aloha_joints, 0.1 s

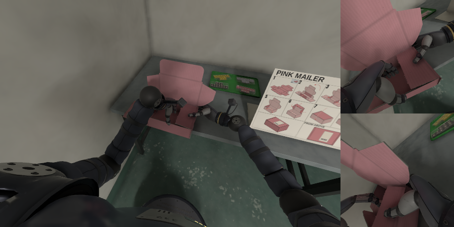R joints 33 21 -44 79 96 -37 32, 569 44 74, -25 95 -17, 95 20 -25, 83, tips 22 0 126, 21 96 126, 4 99 126, -12 97 121, -26 98 106. L joints 21 12 -19 121 15 -102 29, 492 124 90, -8 -15 -98, -100 3 8, 63, tips 15 -8 125, 21 -86 125, 4 -86 125, -12 -86 121, -27 -87 110. Torso joints 659. Base. Head 16 51. Camera 123 22 585, 60 18 -78, 28 -96 0
[0.360, 0.217, -0.330, 2.113, 0.269, -1.781, 0.510, 0.66, 0.015, -0.008, 0.125, 0.021, -0.086, 0.125, 0.004, -0.086, 0.125, -0.012, -0.086, 0.121, -0.027, -0.087, 0.110, 0.577, 0.371, -0.766, 1.378, 1.679, -0.646, 0.560, 0.86, 0.022, 0.000, 0.126, 0.021, 0.096, 0.126, 0.004, 0.099, 0.126, -0.012, 0.097, 0.121, -0.026, 0.098, 0.106, 0.659, 0.000, 0.000, 0.000, 0.287, 0.889]

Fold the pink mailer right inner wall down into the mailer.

[0.459, 0.215, -0.410, 2.065, 0.281, -1.760, 0.583, 0.58, 0.015, -0.011, 0.125, 0.021, -0.083, 0.125, 0.004, -0.083, 0.125, -0.012, -0.084, 0.121, -0.027, -0.087, 0.109, 0.571, 0.369, -0.765, 1.373, 1.682, -0.646, 0.547, 0.83, 0.016, 0.003, 0.126, 0.021, 0.097, 0.126, 0.004, 0.099, 0.126, -0.012, 0.097, 0.121, -0.028, 0.099, 0.105, 0.658, 0.000, 0.000, 0.000, 0.286, 0.889]
